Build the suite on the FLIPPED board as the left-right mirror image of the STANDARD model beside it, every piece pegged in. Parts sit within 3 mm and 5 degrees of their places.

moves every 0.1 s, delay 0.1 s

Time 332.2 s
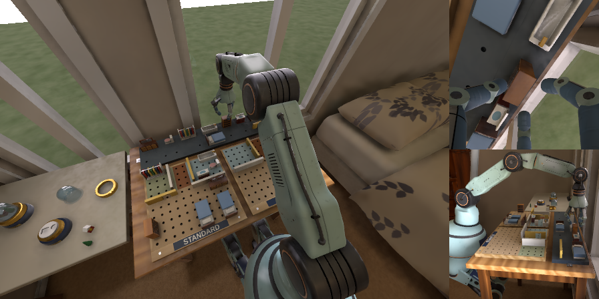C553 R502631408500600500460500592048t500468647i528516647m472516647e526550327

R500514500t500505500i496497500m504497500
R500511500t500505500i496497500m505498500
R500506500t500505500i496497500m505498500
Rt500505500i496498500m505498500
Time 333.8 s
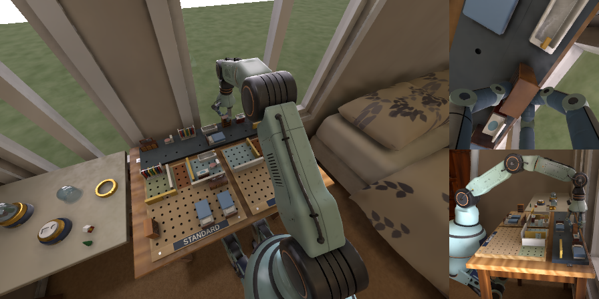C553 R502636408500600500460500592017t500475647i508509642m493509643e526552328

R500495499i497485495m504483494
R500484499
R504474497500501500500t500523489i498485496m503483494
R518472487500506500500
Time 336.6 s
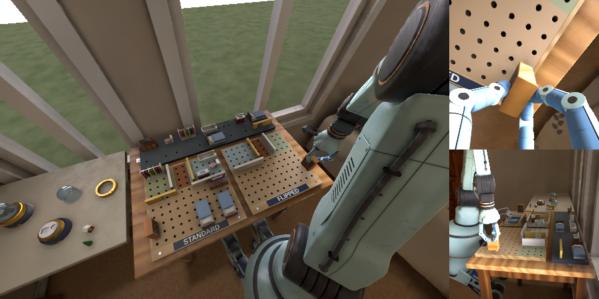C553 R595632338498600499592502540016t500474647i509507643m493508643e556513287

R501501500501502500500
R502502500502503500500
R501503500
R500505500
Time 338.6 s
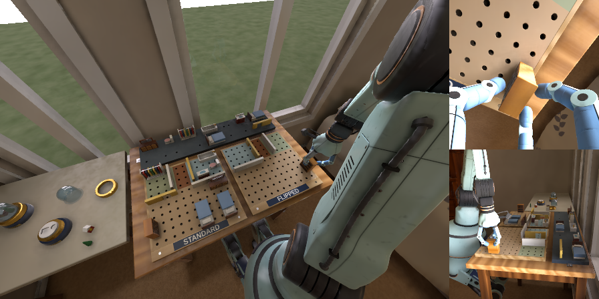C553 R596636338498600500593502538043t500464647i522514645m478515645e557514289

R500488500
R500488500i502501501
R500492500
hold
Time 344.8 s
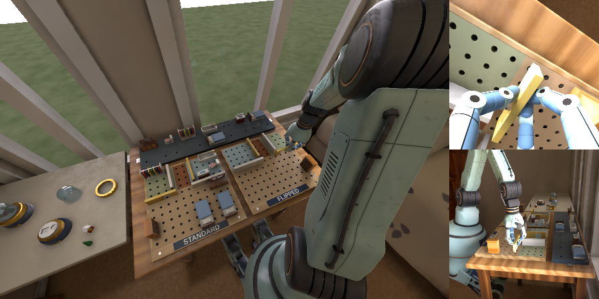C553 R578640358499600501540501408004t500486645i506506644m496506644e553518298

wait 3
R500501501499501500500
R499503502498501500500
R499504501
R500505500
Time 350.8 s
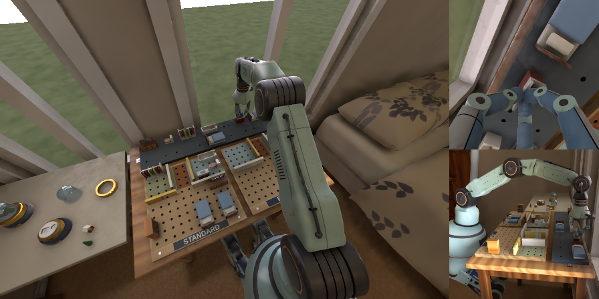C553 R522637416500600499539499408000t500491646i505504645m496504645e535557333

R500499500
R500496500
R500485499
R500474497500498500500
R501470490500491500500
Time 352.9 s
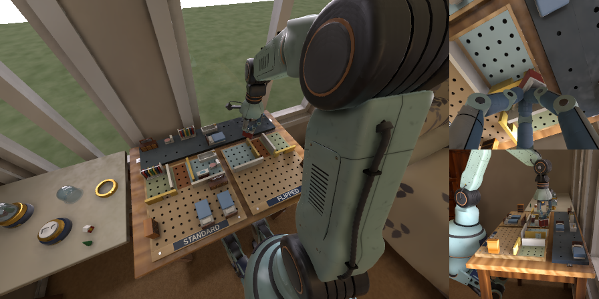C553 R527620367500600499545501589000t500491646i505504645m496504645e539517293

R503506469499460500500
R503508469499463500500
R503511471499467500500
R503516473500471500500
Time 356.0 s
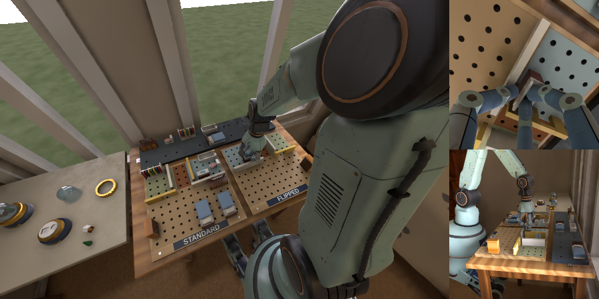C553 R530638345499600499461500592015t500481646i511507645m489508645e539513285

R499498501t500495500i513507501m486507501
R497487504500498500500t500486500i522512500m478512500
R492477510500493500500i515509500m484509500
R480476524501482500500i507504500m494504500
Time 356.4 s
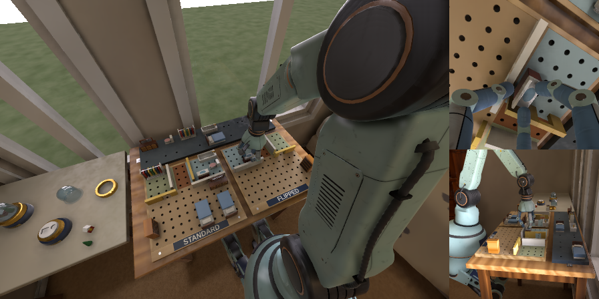C553 R529634346499600499459500591048t500470646i528516646m471516646e540512283

R468481539500471500500i499500500
R462489547500463499500m503499500
R459495550500458500500
R459499550501455500500
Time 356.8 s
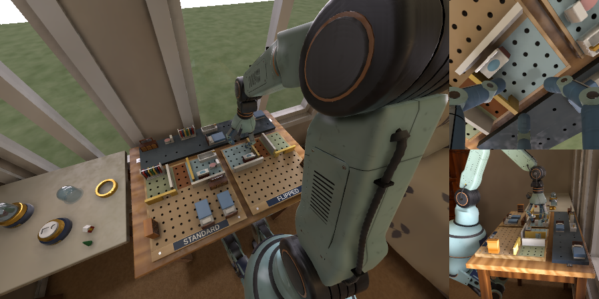C553 R517627360500600499428501569056t500465646i531518646m468518646e536516291

R459501550501454500500
R459504550501454500500
R461508548500457501500
R464513545501462501500
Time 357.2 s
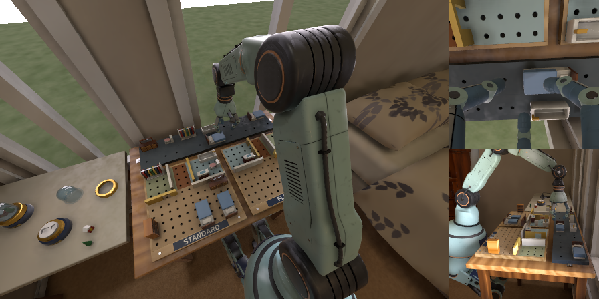C553 R499627382501600499400501508055t500465646i530518646m469518646e527529308

R470518538501469500500
R480521524501480500500
R491520512501491501500
R498511504
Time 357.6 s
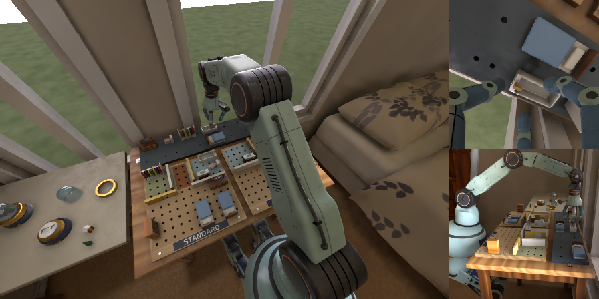C553 R486634397501600499407501462055t500465646i530518646m469518646e519547322

R500504501
hold
hold
R500507500t500504500i496498500m503498500
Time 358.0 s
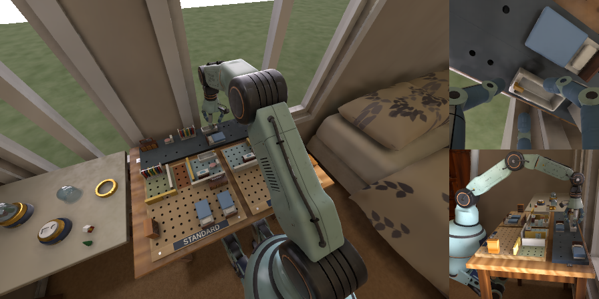C553 R485637398500600499408500460055t500465646i530518646m469518646e518549323

R500513499
R500516499500499500500t500504500i496498500m503498500
R500515500t500504500i497498500m503498500
R500512500t500504500i497497500m503498500
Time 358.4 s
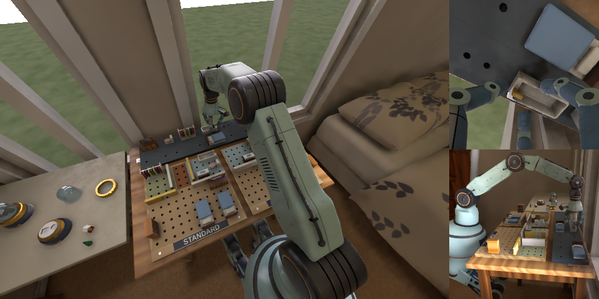C553 R485643398500600500408500460047t500469646i527516646m472516646e518551324

R500509500t500504500i497498500m503498500
R500505500t500504500i496498500m503498500
Rt500504500i500501500m503498500
Rt500504500m499501500
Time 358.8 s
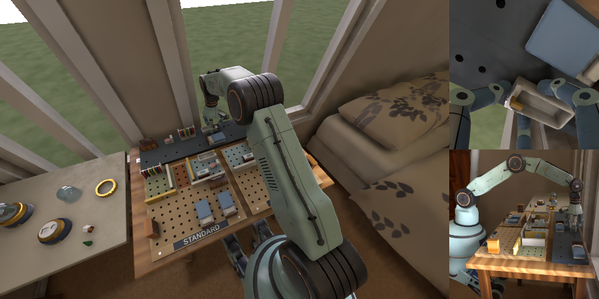C553 R485646398500600500408500460040t500474646i525514646m475514646e518552324

Rt500501499i496498499m503499499
Rt500504498i490494497m508496497
Rt500507496i486492494m513493495
Rt500508497i487493495
hold
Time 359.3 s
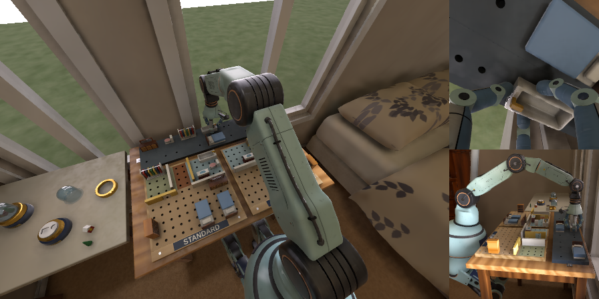C553 R485646398500600500408500460035t500477645i523513646m476513646e518552324

Rm512495496
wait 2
R501499501
R503495501
R503484500
R502473498500502500500
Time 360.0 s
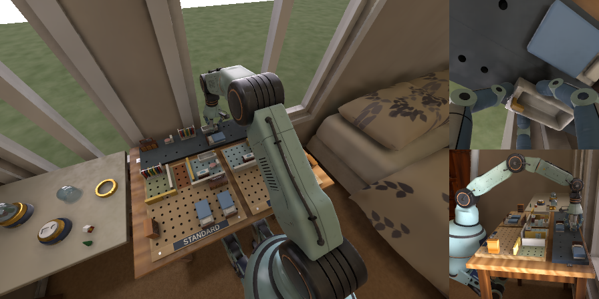C553 R486643398500600500408500460035t500478645i523512646m476513646e518550324

R502471496500511500500
R503476493500521500500t500506498i487495495m513495495
R504480490500529500500
R506483487499534500500
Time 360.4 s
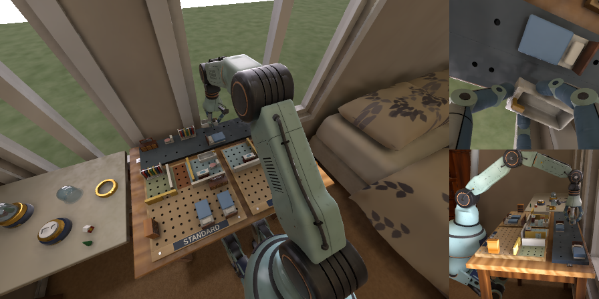C553 R487633396500600500402500481035t500478645i523512646m476513646e520545321

R507486484499538500500
R508489482500542500500
R508492480500546500500i487496495
R509495480499548500500
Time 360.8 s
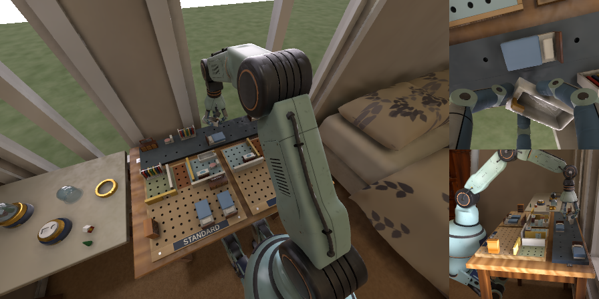C553 R490627389500600500408500540035t500478645i523512646m476513646e522537315

R509498480499549500500
R509499480500550500500
R509500479500552500500
R509501479499552500500
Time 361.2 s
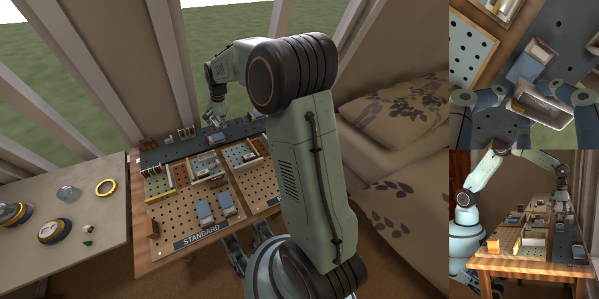C553 R495626379500600500469500595035t500478645i523513646m476513646e526528306

R510503479499551500500
R509504480500549500500i486497495m514495495
R509505480500547500500
R509507480499545500500
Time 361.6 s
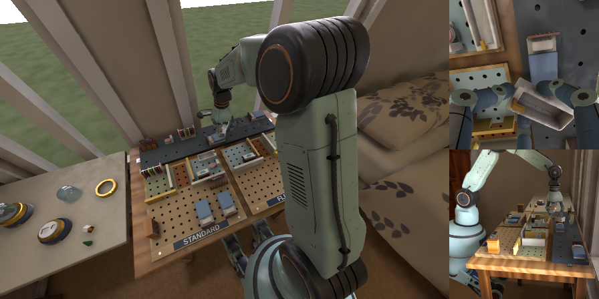C553 R498628371500600500533500594035t500478645i523513646m476513646e528524302

R508510481499542500500
R507512483500537499500
R507515485500533499500
R505517488500527500500
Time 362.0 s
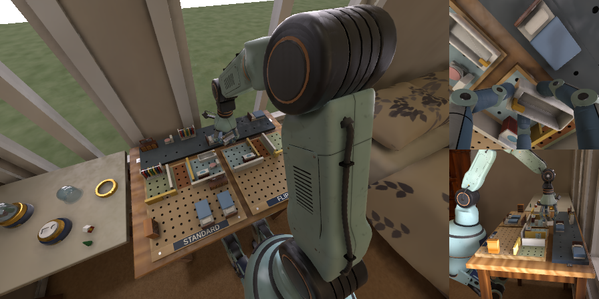C553 R502633363501600500581500559035t500478645i523513646m476513646e530521298

R503521493500517500500
R502522496500507500500
R501514498500502500500t500505498m514496495
hold
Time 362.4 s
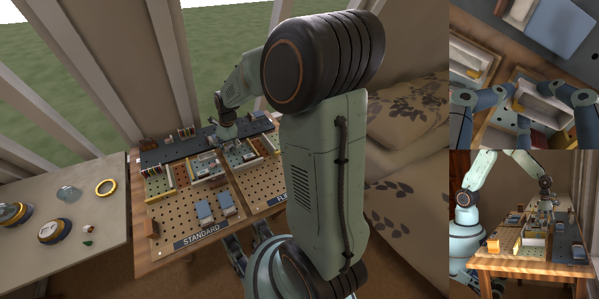C553 R503641360501600499592500540035t500478645i523513646m476513646e529522299

R500500500
hold
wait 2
R500501500
R500503501501499499500
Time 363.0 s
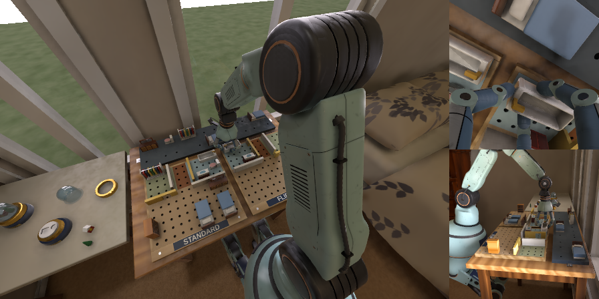C553 R503641360501600499592500540035t500478645i523513646m476514646e529522300

R500504501
R499505500
R500505500
R500505500t500504499m514497495
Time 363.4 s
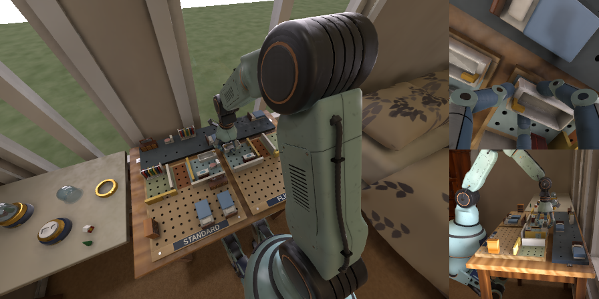C553 R503643360502600500591498541035t500478645i523513646m476514646e528523300

R500506500
R500507500
R500505500
hold
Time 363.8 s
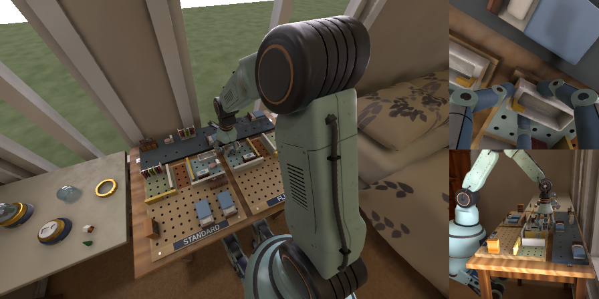C553 R503646360502600500591498541035t500478646i523513646m476514646e528524302

hold
R500500500t500502499i492498497m508498497
Rt500501500i499500500m501500500
Rt500498500i502501500m498501500
Rt500496500i503502500m497502500
Rt500490500i506504500m494504500
Rt500490500i506504500m494504500
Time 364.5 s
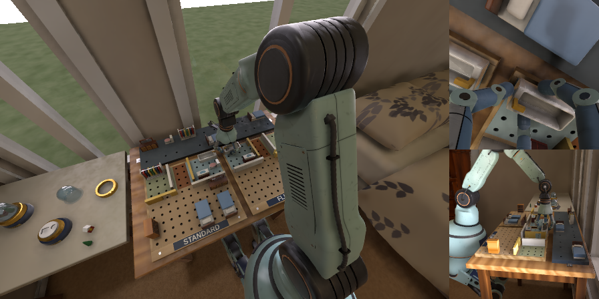C553 R503646360502600500591498541041t500475646i525515646m473515646e528524302

Ri503502500m498501500
R500497500t500498500i500499500m502499500
R500486500i499499500
R498473501500499500500t500501501
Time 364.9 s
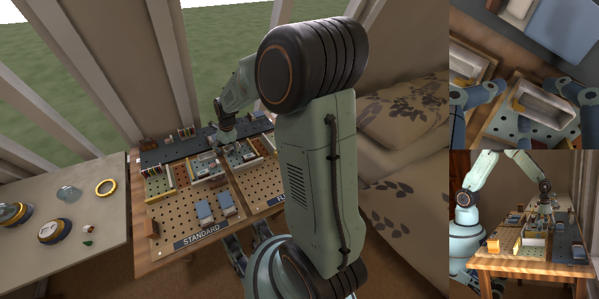C553 R503645360502600500591498541053t500466646i529517646m470517646e528524301

R487466507500492500500t500500501
R473465514499482500500
R462474519499471500500
R454483523499462500500
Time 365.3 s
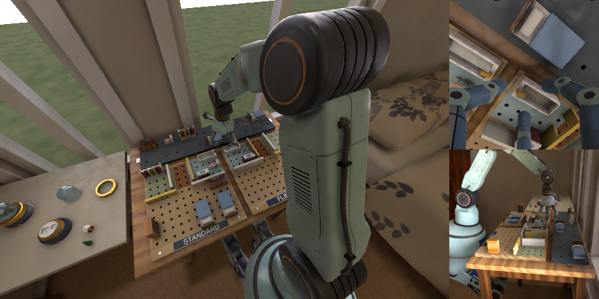C553 R495631364502600500582499557050t500467647i529517646m472516646e526523299

R451491525499456500500
R450495525500453501500
R450497525500452501500
R450498525500452501500
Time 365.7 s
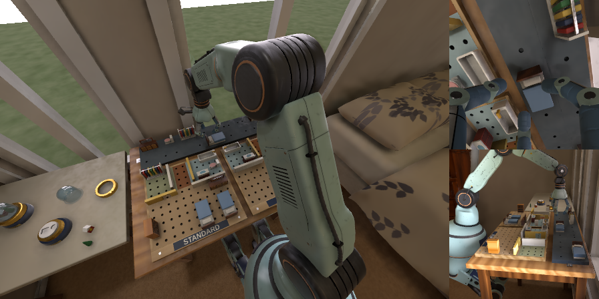C553 R477627373502600500538500593050t500467647i529517646m472516646e519531306

R452502525500456501500
R456505522500463501500
R469511516500475501500
R483515509501485501500
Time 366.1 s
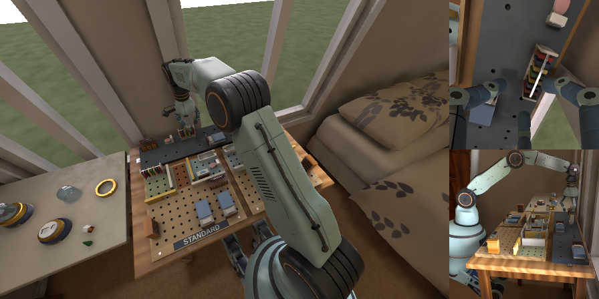C553 R456627383501600499473501596050t500467647i529517646m472516646e506549315

R493510504
R498503501
hold
R500500500500500500500
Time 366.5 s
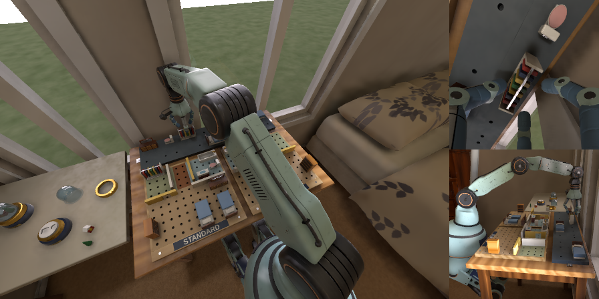C553 R451631386501600500461501592050t500467647i529517646m472516646e503555318

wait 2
R501507500t500505500i496498501m503498501
R501514500
R500515501t500506500i496498500m504498500
R500511500t500505500i495497500m505497500
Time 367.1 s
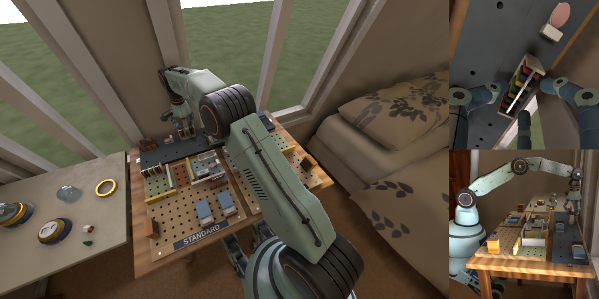C553 R451635386501600500460501592044t500471647i526515647m474515647e502556318

R500506500t500505500i495497500m505497500
R500502500t500505500i495497500m505497500
Rt500505500i495497500m505497500
Rt500501500i495497500m505497500
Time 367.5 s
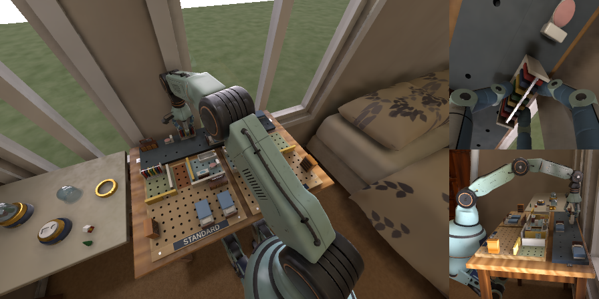C553 R451637386501600500461501592033t500476647i521512647m479513647e502557318

Rt500500499i500499499m505497499
Rm506496499
Rm505496499
Rt500509497i490494496m508494496
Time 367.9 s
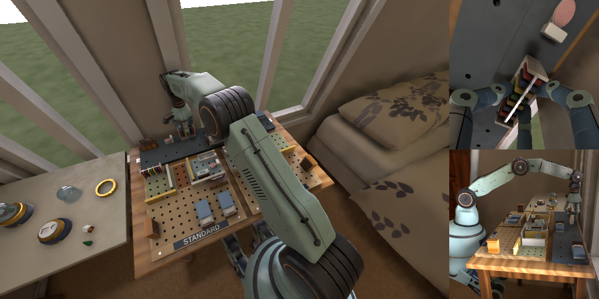C553 R451637386501600500461501592029t500475647i519511647m483511647e502557318

Rt500517493i481489491m515490490
Rt500522490i475485485m522486484
Ri483487489m518486487
Rt500523489i492488493m510487491
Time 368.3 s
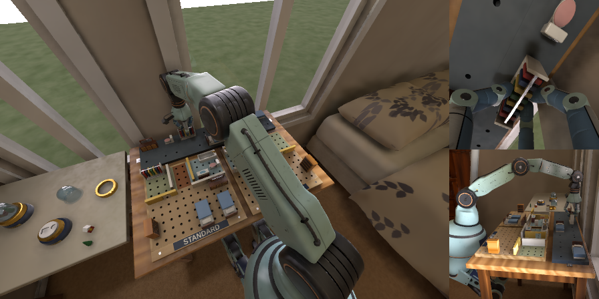C553 R451637386501600500461501592015t500476647i508509642m493509643e502557318

Rt500521490i494488494m508486493
R500498500i494487494
R500495500m507485493
R501483500
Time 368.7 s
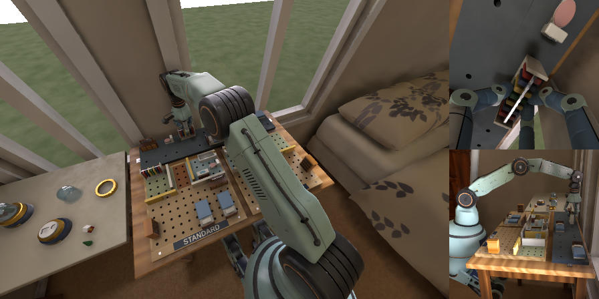C553 R451637386501600499461501592014t500476647i507508642m494508643e502556318

R504470500t500522489i494486494m506484492
R516459500
R530454500i495486494m505484493
R545458501
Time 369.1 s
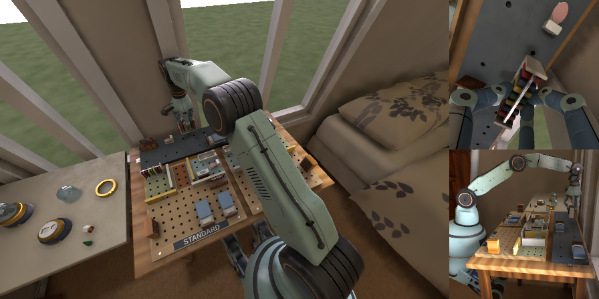C553 R458621386501600500461500592014t500476647i507508642m494508643e508547315

R555469501499500500500t500523489i496486495m504483494
R562479501
R565486501499500499500i497486495m503483494
R565492501498500499500
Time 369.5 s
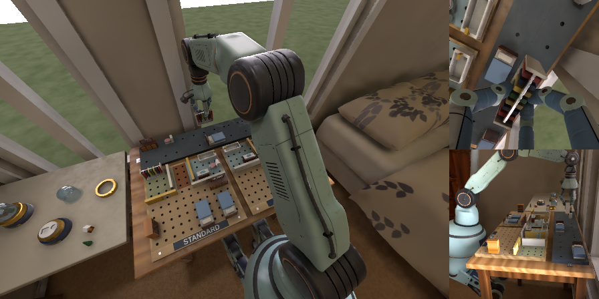C553 R484610386500600499460501592014t500476647i507507643m494508643e521533310

R565496501i498486495m502482493
R566499501499500499500
R566501501499500498500t500524488i499485495m502483494
R565503501
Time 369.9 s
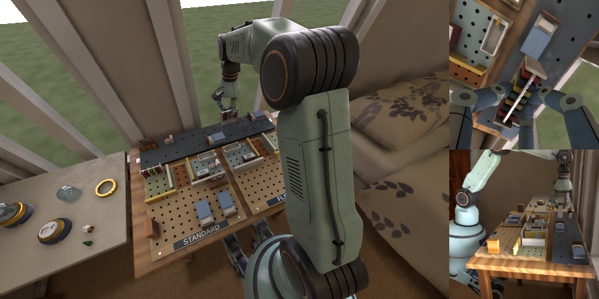C553 R509610387500600497460503592014t500475647i507507643m494507643e530528308

R565506501499500499500i500485496
R564509501499500499500
R563512501499500499500
R562518501499500499500
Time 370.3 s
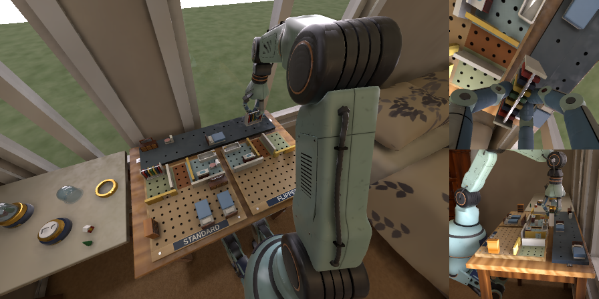C553 R537613388501600496460504592014t500475647i508507643m494507643e540525307

R559524501
R549533501499500499500
R535538501
R519534501
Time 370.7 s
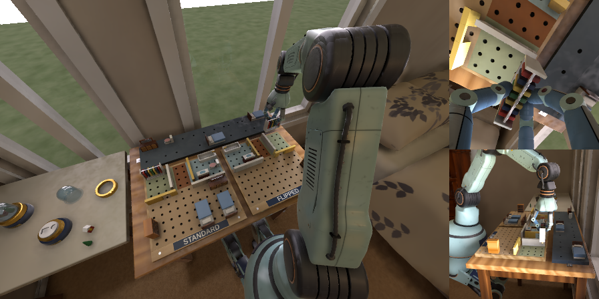C553 R562627388501600494460506592014t500475647i508507643m494507643e550529313

R507525500
R502513499t499525487i501485496m501484495
R500504500
R500500500500500499500
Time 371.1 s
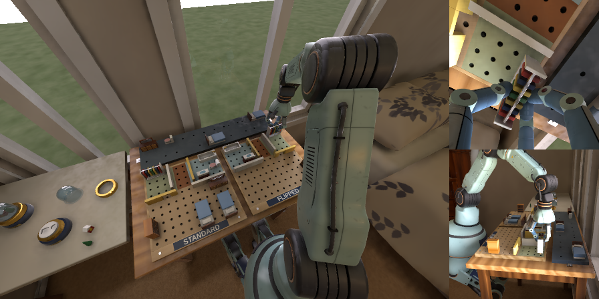C553 R564634388502600494460506592014t500475647i508507643m494507643e551531315

hold
hold
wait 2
R500500501500501501500
R500501502501502503500
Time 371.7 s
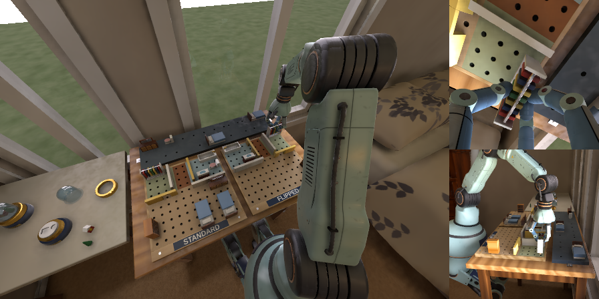C553 R564634388502600494460506592014t500475647i508507643m494507643e551531316

R500503502501502504500
R500504501
R500505500
R500505500
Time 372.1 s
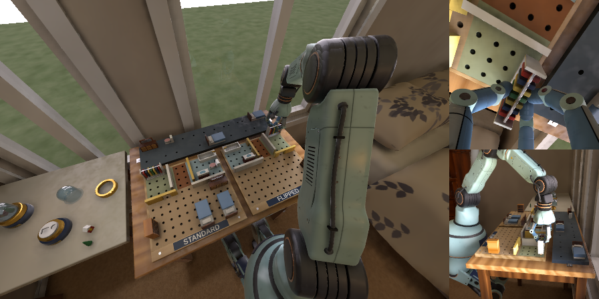C553 R564635389498600495462504593014t500475647i508507643m494507643e552532316

R500506500
R500506500
R500505500
hold
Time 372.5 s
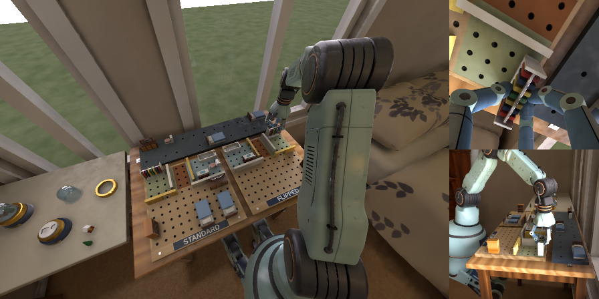C553 R564638389498600495462504593014t500475647i508507643m494507643e552533317

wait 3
R500500500t500514494i500493498m501492497
Rt500501500i500499500m500499500
Rt500498500i502501500m498501500
Rt500496500i504502500m496502500
R500500500t500493499i513506501m486507501
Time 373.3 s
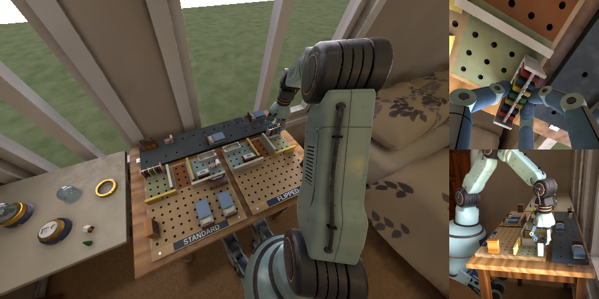C553 R564638389498600495462504593017t500473647i508508643m493508643e552533317

Rt500492499i516507502m482507502
Rt500497500i513505503m486505503
R500498500t500498500i511505502m488504502
R500487500t500491500i514508501m485507501
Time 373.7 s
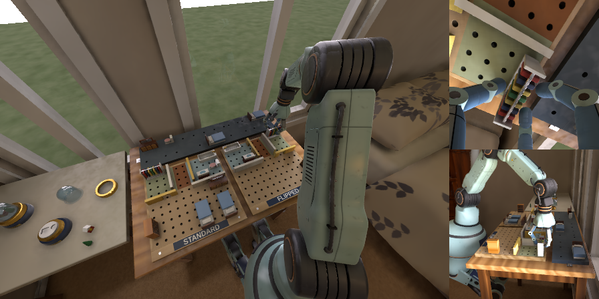C553 R564638389498600495462504593044t500466647i524514645m477515645e552533317

R499475502500499500500t500491500i512507501m488506501
R497469508500491500500
R495469516501482501500
R492476526501473501500m498501500
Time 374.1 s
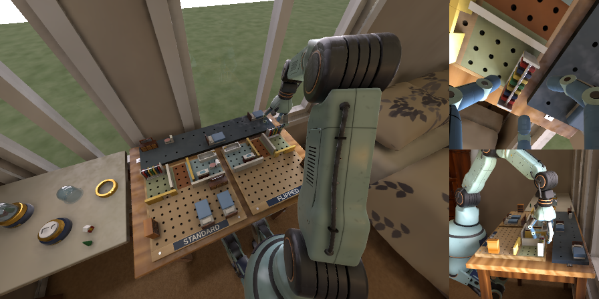C553 R563627391499600495454503589068t500457647i536521647m464521647e551531315

R490485533501465501500
R488495536502460501500
R488501536502457501500
R488505536502456500500
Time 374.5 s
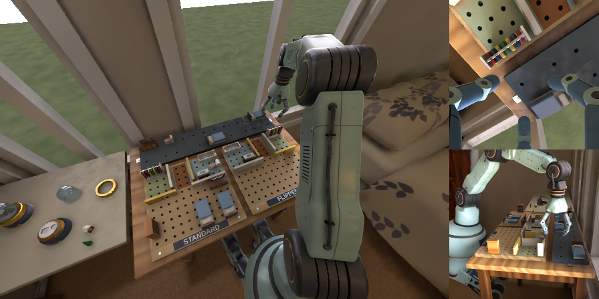C553 R559621403499600496419501559070t500457647i537522647m463522647e551538322

R489509536502456500500
R489515535502457500500
R491521531502461500500
R492527525502467500500
